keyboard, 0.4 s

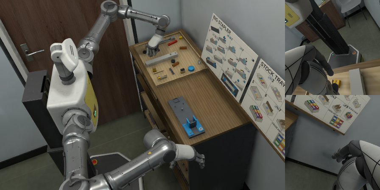R 30 1174 694, 0 100 0, 100 0 8, 104, tips 9 -10 133, 25 112 135, 7 113 135, -11 113 131. L -98 1322 1599, 0 100 -1, 71 1 71, 9, tips 17 -33 123, 18 -69 124, 7 -47 80, -11 -43 71. Base. Camera 1428, -10 72 68, 99 13 0

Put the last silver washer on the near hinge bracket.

L> d10 f10 w90 e5 x1
